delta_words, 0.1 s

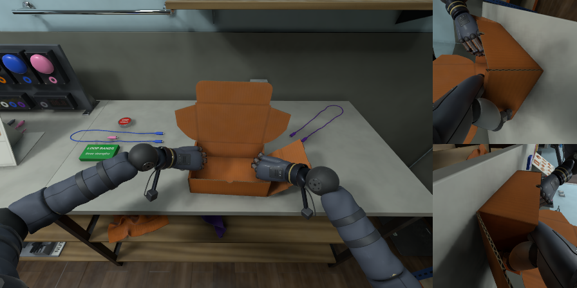R 161 529 418, 1 59 81, -100 2 0, 0, tips 16 40 124, 21 52 126, 5 52 124, -12 50 122, -28 49 109. L -77 532 433, 4 76 64, -100 1 5, 4, tips 15 -38 123, 20 -58 124, 4 -58 126, -13 -59 121, -28 -59 109. Base. Head 10 45. Camera 564, 0 71 71, 100 0 0

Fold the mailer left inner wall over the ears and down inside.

R left 1 down 7 away 1 tipaway 0t505539477i497471483m500494497r501496498l501499500 L right 1 down 16 away 2 tipaway 0 close 4t502490496i500502499m500505498r500501500l500502500
